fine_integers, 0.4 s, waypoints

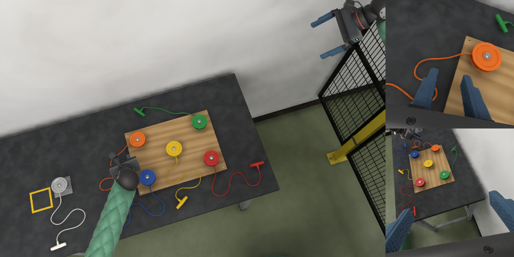R 892 -225 525, 14 74 -66, 99 -13 6, 110. L 822 555 117, 65 9 -76, 12 -99 -1, 34. Camera 337 347 1541, 35 -7 -93, -29 -96 -3
89240,-22539,52451,-18465,-16604,-8911,11000,82246,55546,11668,-28883,-1723,-10740,3396

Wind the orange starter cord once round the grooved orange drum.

89368,-22577,52365,-18467,-16601,-8893,11000,71098,61641,7159,-30009,2072,-10607,3396
